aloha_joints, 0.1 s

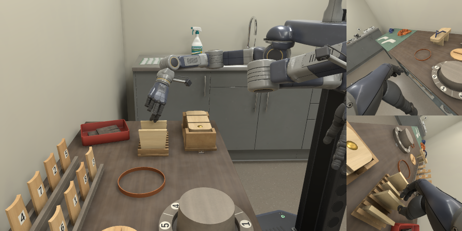R joints 46 81 -84 70 100 -54 -66, 637 -211 109, 37 -10 -92, 27 96 0, 19, tips 15 30 125, 23 64 126, 6 64 125, -10 40 67, -21 39 59. L joints -15 91 64 116 -66 -94 -35, 404 435 250, 22 -14 -97, -57 -82 -1, 96, tips 15 12 123, 21 -106 124, 4 -106 125, -13 -107 122, -28 -104 102. Torso joints 529. Base. Camera 866 823 525, -27 -89 -36, -96 29 0
[-0.266, 1.585, 1.113, 2.032, -1.159, -1.639, -0.603, 1.00, 0.015, 0.012, 0.123, 0.021, -0.106, 0.124, 0.004, -0.106, 0.125, -0.013, -0.107, 0.122, -0.028, -0.104, 0.102, 0.803, 1.419, -1.466, 1.213, 1.744, -0.945, -1.144, 0.20, 0.015, 0.030, 0.125, 0.023, 0.064, 0.126, 0.006, 0.064, 0.125, -0.010, 0.040, 0.067, -0.021, 0.039, 0.059, 0.529, 0.000, 0.000, 0.000]

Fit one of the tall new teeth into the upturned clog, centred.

[-0.266, 1.585, 1.112, 2.033, -1.159, -1.640, -0.604, 1.00, 0.015, 0.012, 0.123, 0.021, -0.106, 0.124, 0.004, -0.106, 0.125, -0.013, -0.107, 0.122, -0.028, -0.104, 0.102, 0.799, 1.368, -1.480, 1.201, 1.713, -0.917, -1.172, 0.20, 0.015, 0.030, 0.125, 0.023, 0.064, 0.126, 0.006, 0.064, 0.125, -0.010, 0.040, 0.067, -0.021, 0.039, 0.059, 0.529, 0.000, 0.000, 0.000]
